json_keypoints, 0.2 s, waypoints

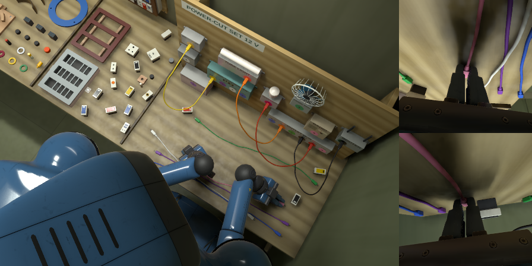R 379 -295 21, 3 -76 -65, 100 4 0, 10. L 355 122 20, 18 47 -86, -93 35 0, 10. Base. Camera 94 -121 1530, 23 15 -96, 53 -85 -1
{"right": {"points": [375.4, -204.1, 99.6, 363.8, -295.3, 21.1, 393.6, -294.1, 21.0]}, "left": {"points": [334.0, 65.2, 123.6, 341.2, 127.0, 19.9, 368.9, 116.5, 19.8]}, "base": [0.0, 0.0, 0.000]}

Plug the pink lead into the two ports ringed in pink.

{"right": {"points": [374.6, -204.1, 112.4, 368.8, -295.2, 33.8, 388.8, -294.2, 33.8]}, "left": {"points": [333.6, 65.4, 136.7, 346.3, 124.6, 32.6, 364.9, 117.3, 32.7]}, "base": [0.1, 0.0, 0.000]}
